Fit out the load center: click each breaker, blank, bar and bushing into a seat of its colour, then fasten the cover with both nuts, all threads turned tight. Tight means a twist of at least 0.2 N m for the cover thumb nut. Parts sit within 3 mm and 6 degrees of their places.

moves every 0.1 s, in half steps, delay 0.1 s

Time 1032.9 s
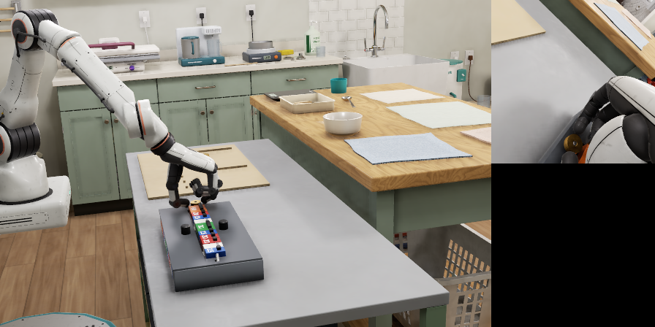C515 R459633638500600500590500544014t524542654i525592655m509562604r486557592l470556584e359516670

Rt500502501i500497501
R498498499500500500500t500504500i500495500
R498496499501502498500i501495500
Rt500503500i500499500
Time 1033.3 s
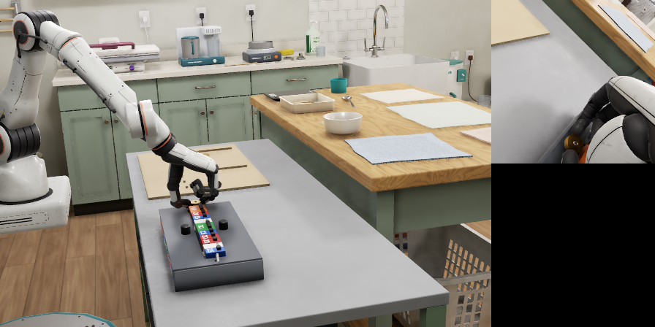C515 R459633638499600501589500546010t524544655i525589657m509562605r486557594l470556585e360516669

R498500501500504500500t500499500i500499499
R498500501500508500500t501507497i502491496m500500498r500500498l500500498
R498500501500516500500t502515493i503483492m500499495r500500496l501500496
R498498501498526499500t503520491i504479489r500500496
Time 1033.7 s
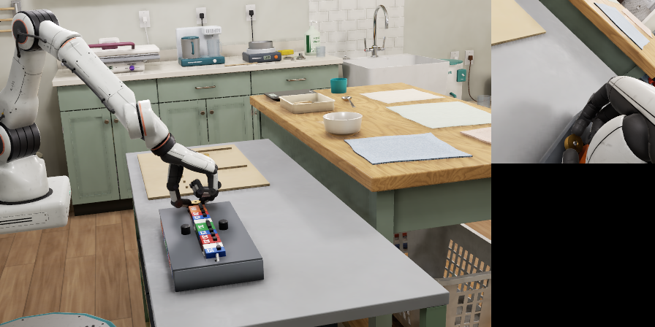C515 R459633638499600501591500541007t524546654i525587656m509562604r486557592l470556584e360516670

R498498501498530499500m500500495r500500496l501501496
R498498499500530500500t504520491i504480490m500500495r500500496l501501496
R498496499500532500500m500500496r500501496
R498496501498532499500m500500496r500501496l500501497
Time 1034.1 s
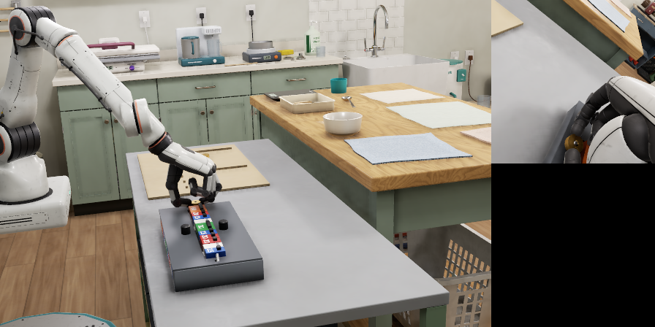C515 R459633638499600501598501521006t522546654i528586656m509561597r486557587l470557578e357514673

R498498501498532499500i501480490m500500496r500501496l500501497
R498498499498532499500t507520491m500500496r500501496l500501497
R498498499498532499500t508520491m500501497l500501497
R499498498498532499500t508520491m500502498r499502498
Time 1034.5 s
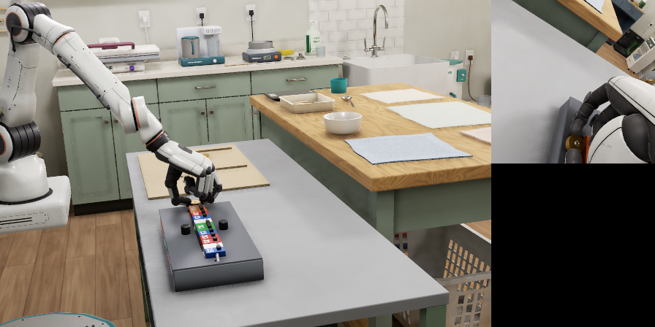C515 R459633639499600501600501497005t521547654i529585656m509561592r486558582l469558575e353511677

R497498495498532499500
R497498495498528499500m500502498r499502498l500501499
R498496493498518499500
hold
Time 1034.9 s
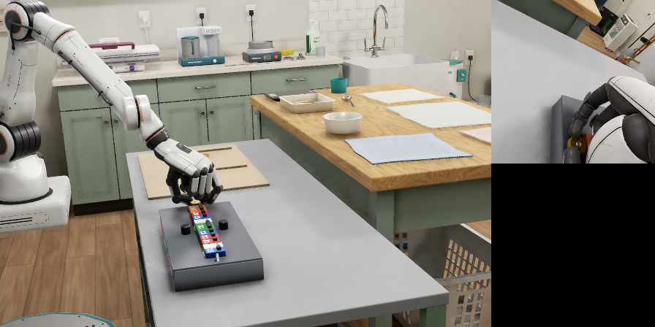C515 R459633639500600501597500476005t524548653i529584656m509564589r485560580l469559573e351510681

hold
hold
R499498498500488500500
R499498502500476500500t505515493i500485492
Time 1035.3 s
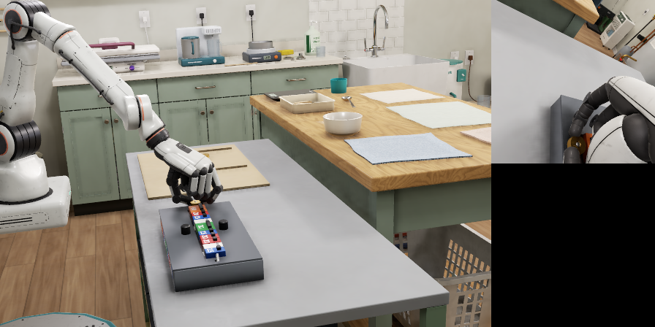C515 R459633639500600500597500476005t524548654i529584656m509564589r485560579l469560572e351510681

R499498502500478500500t501505498i499495498
R498496499502484501500t499499500i500501500
R498496499502486501500t499499500i501502500
R499496498502480499500t500498500i501502500
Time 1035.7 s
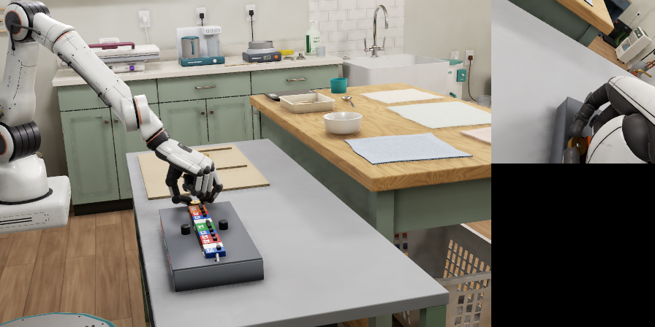C515 R459633639499600500600501491007t524546654i528585656m509564589r485560579l469560572e352510680

R498496493501464498500t500498500i501502500
R499496489500454500500t500494500i500506500m500499503r500499502l500499502
R500498494502468501500t499489502i498511500m500499508r501496504l500500504
Rt500492501i496510500m500499508r500498508l501498505
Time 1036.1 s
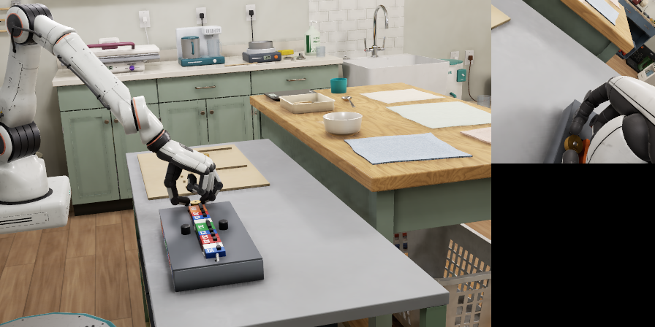C515 R459633638500600499599501517014t524542654i529591656m509564591r486559581l468559574e355512676

R498498499t500497500i496504500m500500509r500499506l502497508
Ri497500500m500499508r500500504l501497506
R498500499500496500500t500502500i498498500m500499507r500500507l501498506
R499500502500484500500t500504500i499499500
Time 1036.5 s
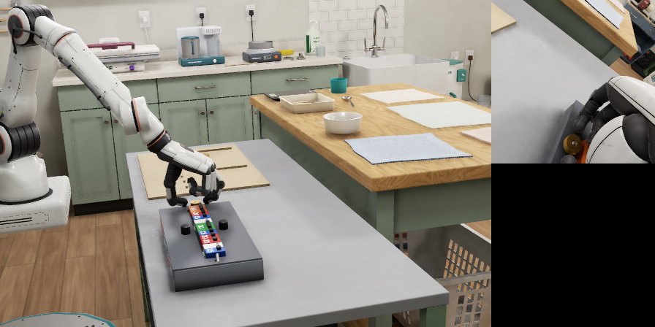C515 R459633638499600501598500519022t524536654i524597656m509562603r486557589l469556582e356513674

R499500502500470500500t501508498i500496498m500500499r500501501l501500500
R500500500500464500500t500499500i500499500m500500501r500500501l501500500
R500498500502466501500t501503498i501494498m500500498r500500498l500501498
R498498499502478501500t500498501i500499501m500500502r500500502l500500501
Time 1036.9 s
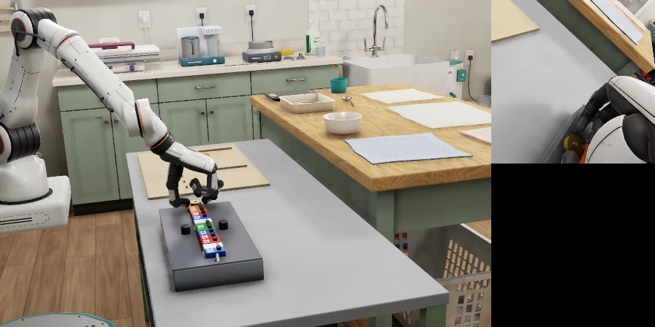C515 R459633638500600500592500540017t524540654i524595656m509562604r486557593l470555584e358515671

R498500499502490501500t500502501i500497501
Rt500502501i500497501
R499498502500502500500t500504500i500496500
Ri500495500
